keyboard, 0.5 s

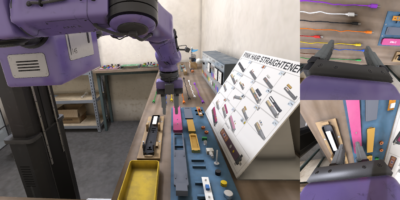R 60 279 694, 0 100 0, 100 0 -10, 35. L 124 227 1039, 16 99 -3, -24 0 -97, 94. Base. Camera 348, -2 32 95, 100 7 0

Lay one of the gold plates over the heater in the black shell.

R> d53 f25 s17
